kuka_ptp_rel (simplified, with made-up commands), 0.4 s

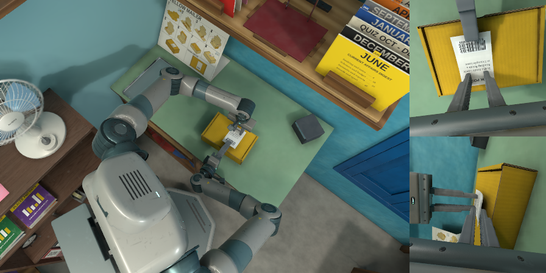R joints 51 -1 -126 97 -30 -90 23, 489 170 95, 88 40 -26, -24 -11 -96, 10. L joints 51 36 -71 97 59 -88 80, 576 206 88, 0 0 -100, -41 91 0, 28. Torso joints 838. Base. Camera 166 -136 1369, 18 30 -94, 86 -52 0

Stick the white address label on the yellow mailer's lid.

R: PTP_REL {A1 -1.48, A2 6.99, A3 1.87, A4 10.80, A5 -4.88, A6 -3.21, A7 -5.79}
R: GRIP(35.3)
L: PTP_REL {A1 0.28, A2 0.49, A3 0.22, A4 3.08, A5 0.33, A6 -1.67, A7 2.14}
